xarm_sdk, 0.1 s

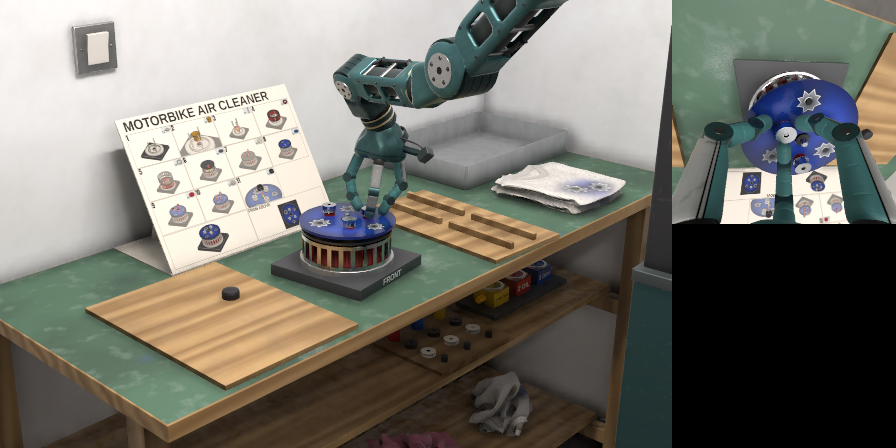R 546 -128 922, 6 17 -98, 38 91 18, 33, tips 0 -25 153, 21 12 152, -22 12 152. Base. Camera -537 1197 1541, 62 -70 -36, -75 -66 0
arm.set_servo_cartesian([546.3, -128.4, 921.9, 169.9, -0.4, 157.4])
arm.set_gripper_position(188)
arm.move_thumb(0.0, -24.9, 152.7)
arm.move_index(20.8, 12.0, 152.3)
arm.move_middle(-21.5, 12.4, 152.0)
base.move(0.0, 0.0, 0.0)

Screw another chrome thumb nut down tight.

arm.set_servo_cartesian([547.6, -127.6, 920.8, 169.8, 0.0, 187.0])
arm.set_gripper_position(193)
arm.move_thumb(0.0, -26.1, 153.1)
arm.move_index(20.7, 12.6, 152.4)
arm.move_middle(-21.7, 12.2, 152.0)
